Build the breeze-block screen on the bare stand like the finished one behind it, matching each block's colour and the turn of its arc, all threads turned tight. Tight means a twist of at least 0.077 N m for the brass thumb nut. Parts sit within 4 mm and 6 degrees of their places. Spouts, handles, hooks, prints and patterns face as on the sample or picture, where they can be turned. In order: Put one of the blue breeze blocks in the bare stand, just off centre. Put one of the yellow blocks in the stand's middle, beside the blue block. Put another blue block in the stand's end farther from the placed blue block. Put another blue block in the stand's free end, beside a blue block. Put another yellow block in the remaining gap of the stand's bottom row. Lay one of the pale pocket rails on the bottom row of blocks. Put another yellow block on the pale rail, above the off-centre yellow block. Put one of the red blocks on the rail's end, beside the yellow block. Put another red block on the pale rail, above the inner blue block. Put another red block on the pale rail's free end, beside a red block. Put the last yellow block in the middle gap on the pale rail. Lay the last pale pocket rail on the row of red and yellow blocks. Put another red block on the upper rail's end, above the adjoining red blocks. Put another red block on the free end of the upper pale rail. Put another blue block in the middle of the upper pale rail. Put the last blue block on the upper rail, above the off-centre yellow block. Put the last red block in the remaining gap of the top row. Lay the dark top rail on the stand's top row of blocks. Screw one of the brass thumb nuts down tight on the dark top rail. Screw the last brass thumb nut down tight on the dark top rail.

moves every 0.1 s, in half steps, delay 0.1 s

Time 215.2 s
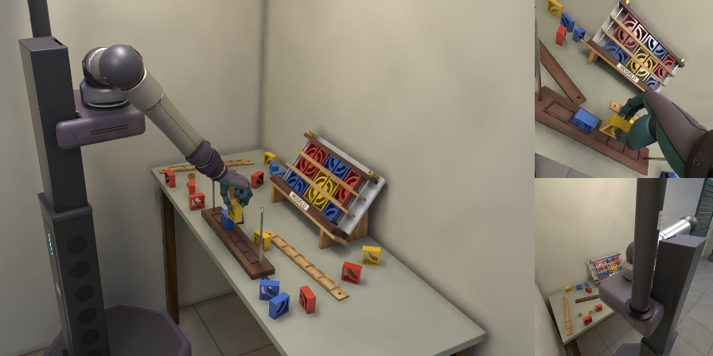C527 R485704610504600501589496546017t514530624i523562625m506563625r490543555l478542551e422584554

R499512501501506496500e479536481
R499526501502508494500e476556476
R497538500504508493500e476568476
R500552500502506494500e485576481
R499562501e495574488
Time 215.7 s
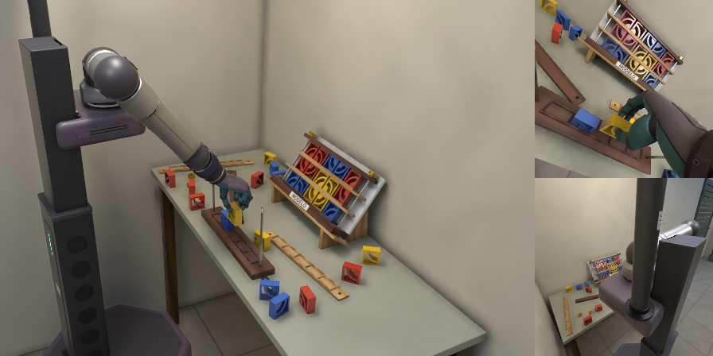C527 R485707610506600502590493543017t514530624i523562625m506563625r490543555l478542551e419591551

R499556501e498566493
R499542501
R499528501t502510498
R499520501
R499514501
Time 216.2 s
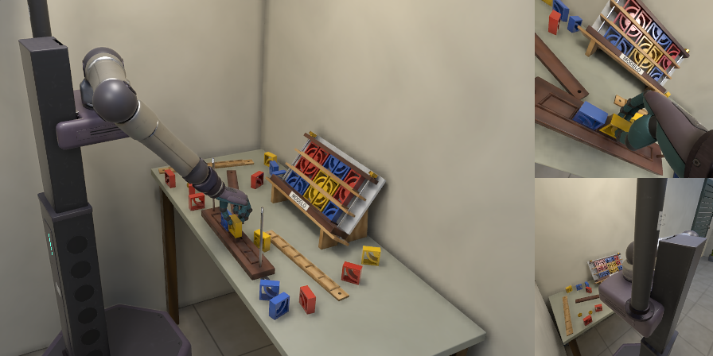C527 R485718610508600503591492541017t514530624i523562625m506563625r490543555l478542551e418603549

R499510501t501507498i500496499m500497499
Rt500502500i500499500m500499500
R499504501t500499500i500501500m500501500
Rt500497500i500503500m500503500
Rt500495500i500505500m500505500
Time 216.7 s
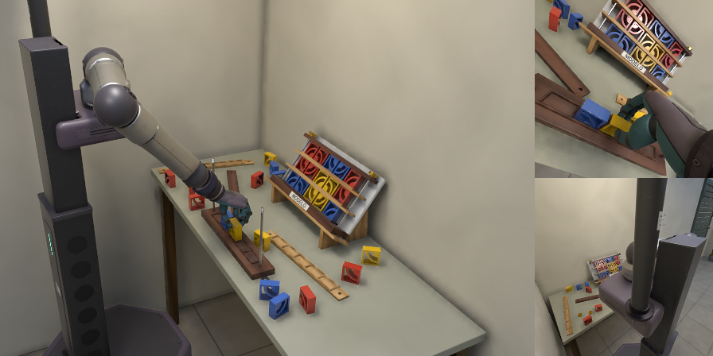C527 R485720610508600503591492541019t514529624i524562625m506564625r490543555l478542551e418606549

Rt500493500i500509500m500507500r500498504l500499503
Rt500495500i500507500
Ri500504500r500498507l501498506
Rt501499500l501499503
R499492501r500500502
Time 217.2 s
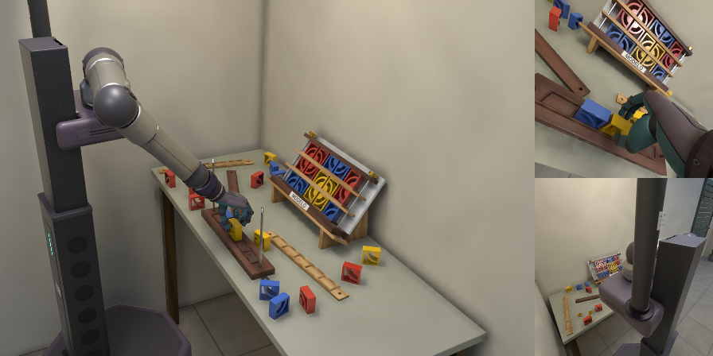C527 R485720610508600503591492541034t514522624i524571625m506571625r490541560l478540554e418606549

R499482501r500500502l500500502
R499470501r500500502l500500503
R499458504l500500502
R502452515r500500502l501500502
R508452536500502500500
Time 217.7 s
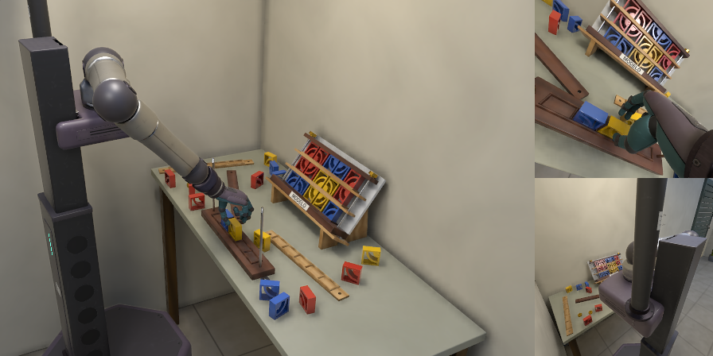C527 R485716610508600503591492541035t515522624i524571625m506572625r490541564l478539558e418602549

R514456566r500499501
R520460595499504501500r500499501e582466543
R526466619e604476560
R528474632499504501500e615490575
R528484637e617500585
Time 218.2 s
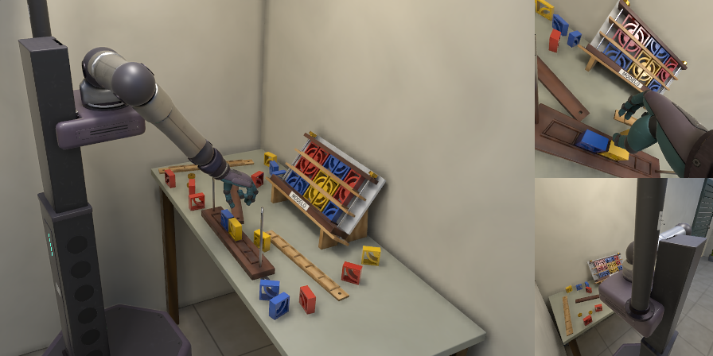C527 R489707623507600503591492540035t515522624i524571625m506572625r490540566l479539559e431594556

R528492637499504501500e612510591
R528496637499504501500e605522598
R528502637499506501500e598528603
R528504637
R528506637500504500500
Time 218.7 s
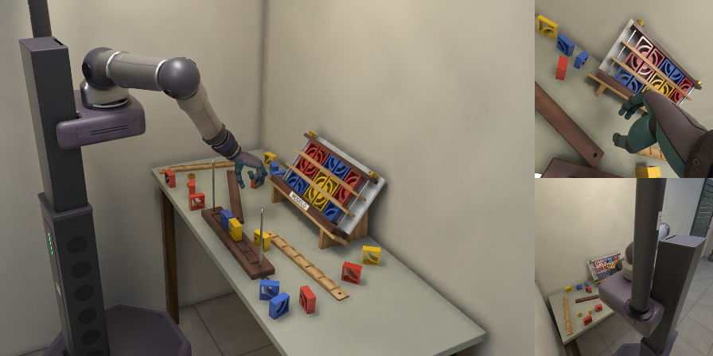C527 R496705651506600502593494537035t515522624i524571625m506572625r490540566l479539559e454596574

R530502638500504500500
R530502638501504501500e562524617
R531500637501506501500e553526619
R531500634e543528618
R532502635500504500500e537524624
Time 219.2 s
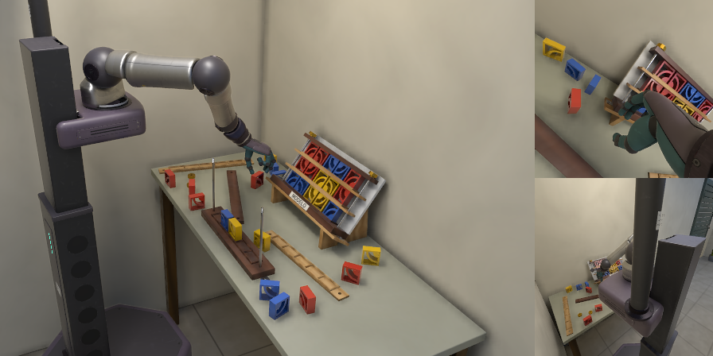C527 R503707680505600502594495534035t515522624i524571625m506572625r490540566l479539559e470601599

R532504635500504500500e529528624
R534510634499504501500e522532626
R534520634499504501500e512540625
R535524630500504500500e503542623
R533534623500504500500e496554622
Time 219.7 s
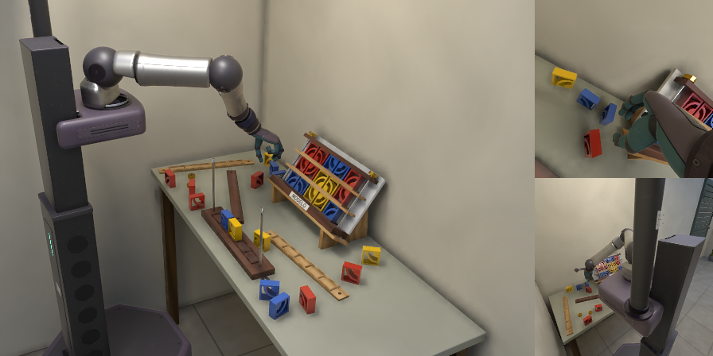C527 R511708708504600501595496531035t515522624i524571625m506572625r490540566l479539559e476607624

R528540605
R522546578500504500500
R514536547
R507524522
hold
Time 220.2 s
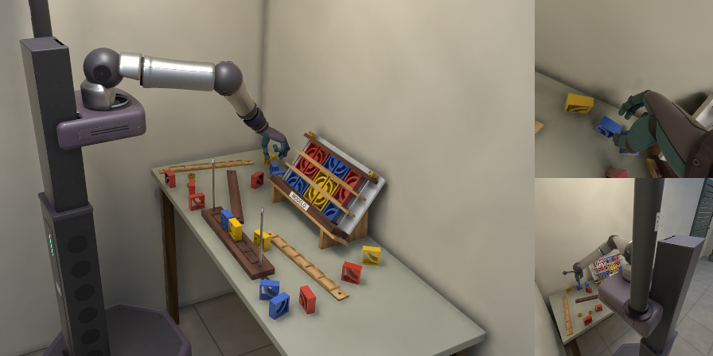C527 R517717729503600500596497528035t515522624i524571625m506572625r490540566l479539559e475617645

R500504500
hold
hold
hold
hold
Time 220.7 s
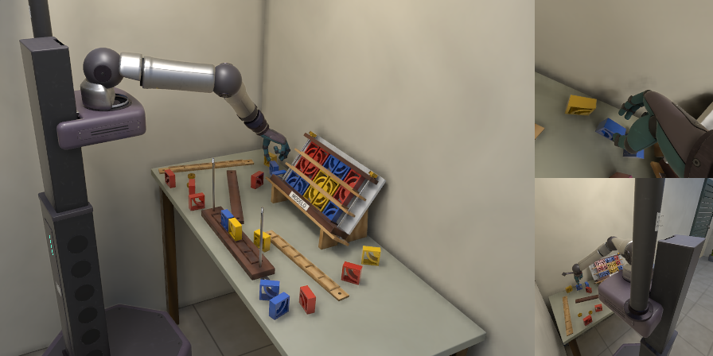C527 R517719730503600500596497528035t515522624i524571625m506572625r490540566l479539559e474618647

hold
hold
R498496496
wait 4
R498506496
R498514496501498499500
R498526496
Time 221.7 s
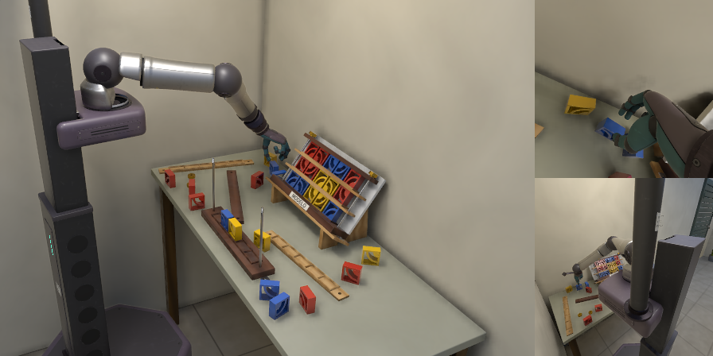C527 R517719730503600500596497528035t515522624i524571625m506572625r490540566l479539559e474618647

R497532497t500505500i500496500m500496500
R497530497
R499522499t500505500i500496500m500496500
R499512499t500504500i500496500m500496500
R499506499t500504500i500496500m500496500
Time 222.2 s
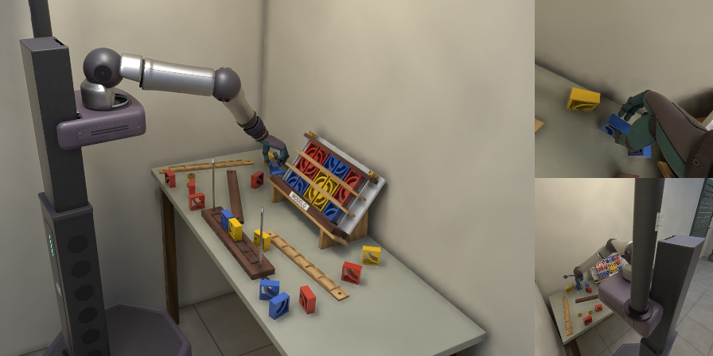C527 R517725729504600501596496529025t515527624i524567625m506567625r490540566l479539559e474622648

Rt500504500i500496500m500496500
Rt500503499i500499500m500499500r500500499
Rt500507498i500497499m500498499r500501498l500500498
Rt501511496i499496498m500496498r500500497
Rt501510497r500500497l501500497
Ri499495499m500495499r500500497
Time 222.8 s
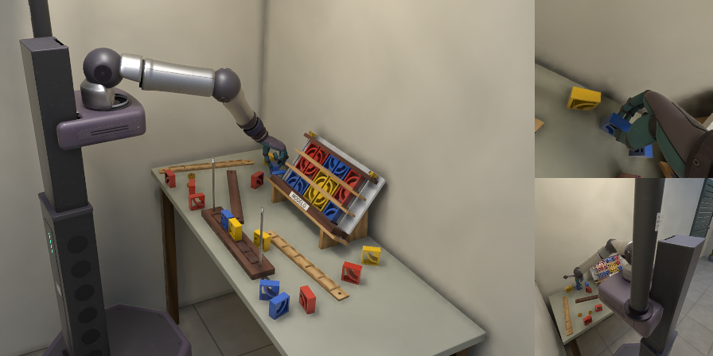C527 R517725729504600501596496529019t515531624i524564625m506564625r490540564l479539558e473622648

R500492497r500500497l501500498
R500480497r500500497l500500498
R497464497501504501500m500495498r500500497l500500498
R491450495501510501500e505472488
R482440487500520500500r500501497l500501498e506472487
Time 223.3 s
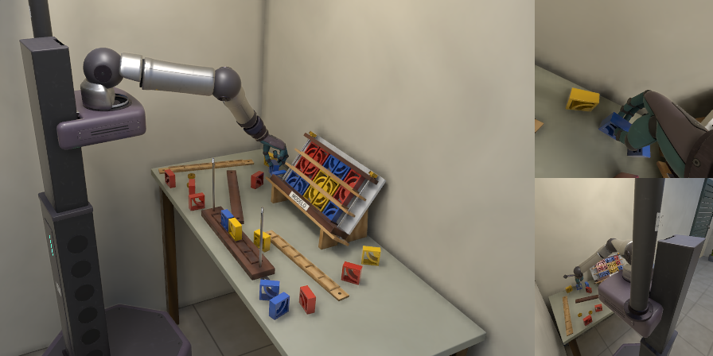C527 R517723729504600501596496529018t516531623i523564625m506564625r490540560l479540555e474620647

R477434477500532500500e506468487
R474434463500540500500
R472436456500546500500t500509498r499501499l500501498
R471444445499548501500
R473450436499550501500
